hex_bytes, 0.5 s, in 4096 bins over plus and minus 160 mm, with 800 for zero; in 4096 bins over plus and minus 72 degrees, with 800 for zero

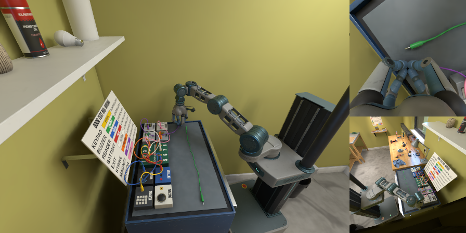R 28 684 938, 0 100 0, -93 0 -36, 7, tips 0 -12 157, 12 0 156, 0 14 156, -14 0 156. Base. Camera 1676, -1 55 83, 100 1 0

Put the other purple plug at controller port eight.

8018007CC800800800FFF8008207EA7BA8007DC8007C37E78338007E8800800800
